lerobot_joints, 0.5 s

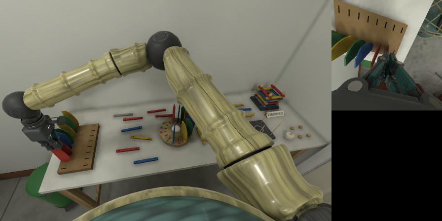R joints 100 -5 76 92 -79 -71 10, 571 348 162, -3 8 -100, -99 10 3, 2. Torso joints 660. Base. Camera 128 -21 729, 66 -18 -73, -26 -97 0
{"j1.pos": 100.1, "j2.pos": -5.4, "j3.pos": 76.2, "j4.pos": 91.7, "j5.pos": -78.9, "j6.pos": -70.5, "j7.pos": 10.1, "grip.pos": 2, "t1.pos": 660.5, "forward.pos": 0.0, "left.pos": 0.0, "turn_left.pos": 0.0}

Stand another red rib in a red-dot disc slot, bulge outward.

{"j1.pos": 102.7, "j2.pos": -4.3, "j3.pos": 78.7, "j4.pos": 92.3, "j5.pos": -76.4, "j6.pos": -72.8, "j7.pos": 10.1, "grip.pos": 0, "t1.pos": 660.0, "forward.pos": 0.0, "left.pos": 0.0, "turn_left.pos": 0.0}
